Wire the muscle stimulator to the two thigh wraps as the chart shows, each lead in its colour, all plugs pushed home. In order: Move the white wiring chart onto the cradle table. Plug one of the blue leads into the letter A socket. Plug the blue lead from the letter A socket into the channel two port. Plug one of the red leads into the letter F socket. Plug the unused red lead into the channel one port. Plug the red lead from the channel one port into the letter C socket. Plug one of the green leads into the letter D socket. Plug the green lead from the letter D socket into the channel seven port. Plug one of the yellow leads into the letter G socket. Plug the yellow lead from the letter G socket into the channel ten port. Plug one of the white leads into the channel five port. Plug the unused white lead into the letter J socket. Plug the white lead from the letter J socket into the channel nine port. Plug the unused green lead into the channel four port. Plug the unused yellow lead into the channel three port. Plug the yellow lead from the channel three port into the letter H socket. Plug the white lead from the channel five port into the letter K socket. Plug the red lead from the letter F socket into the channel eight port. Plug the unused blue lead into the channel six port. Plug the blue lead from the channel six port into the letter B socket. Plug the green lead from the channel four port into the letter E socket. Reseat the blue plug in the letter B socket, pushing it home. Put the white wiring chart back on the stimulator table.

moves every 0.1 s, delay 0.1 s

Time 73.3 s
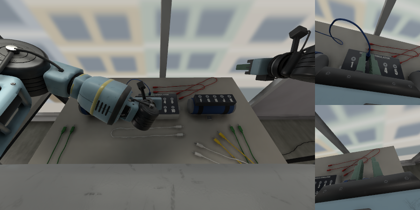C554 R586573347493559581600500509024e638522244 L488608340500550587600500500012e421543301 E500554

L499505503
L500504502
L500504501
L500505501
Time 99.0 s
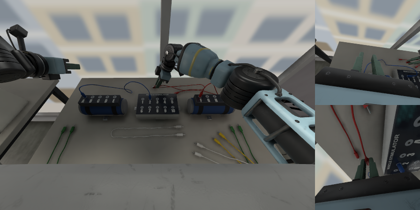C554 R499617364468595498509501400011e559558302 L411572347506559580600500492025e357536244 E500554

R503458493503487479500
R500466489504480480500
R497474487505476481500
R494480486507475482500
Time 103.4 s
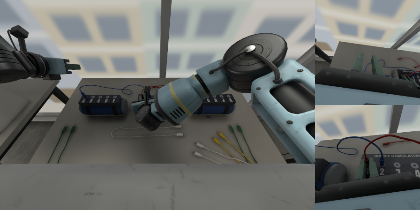C554 R479616341478547585597500525011e550541302 L411572347506559580600500492025e357536245 E500554

hold
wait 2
R500504500
R500499500498500500500
R500498500
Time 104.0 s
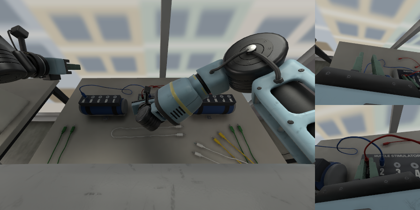C554 R479616341478548585597500525011e551541301 L411573347506559580600500492025e357536244 E500554

hold
hold
hold
hold
R500498500501500500511
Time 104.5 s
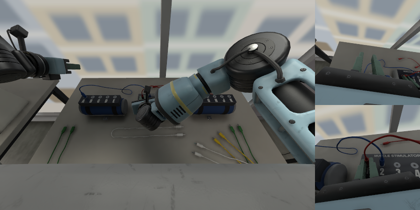C554 R479616341478549584597500525011e551540301 L411572347507559580600500492025e357536244 E500554

hold
hold
hold
R501500496
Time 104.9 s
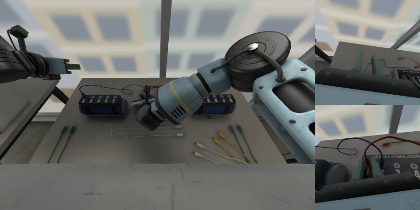C554 R479615341478548585597500525022e551540301 L411572347507559580600500492025e357536244 E500554

R502497489
R505488481e502487499
R508476473499500500500
R508465472496500499503
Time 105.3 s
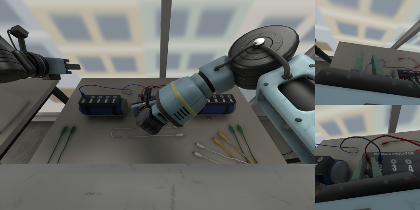C554 R480611335478548585597500525022e552538301 L411573347507559580600500492025e357536244 E500554

R507459476491500498500e515463494 Le500500499
R505455481487500496500e518456490
R504454485483500495500e520458487
R503455487483500495500e519462486
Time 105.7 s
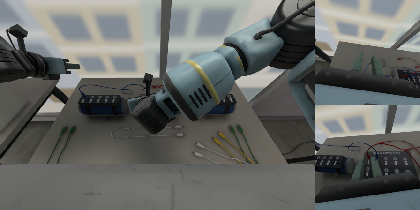C554 R483593325480561577597500525025e558522298 L411572347507559580600500492025e357535244 E500554

R502460489486500496500e515470487
R501468492490500498500
R500479495494500499500
R500488498497500499500
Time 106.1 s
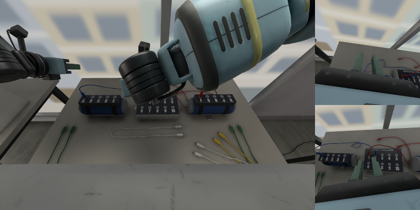C554 R484578321483574564597500526025e565509293 L411572347507559580600500492025e357535244 E500554

hold
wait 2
R500500500
hold
B500503503
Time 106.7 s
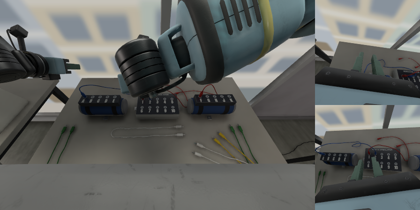C554 R484575320483576562597500526025e566507292 L411572347507559580600500492025e357535244 E500554

B501508507
B502514512
B502520516
B503525520
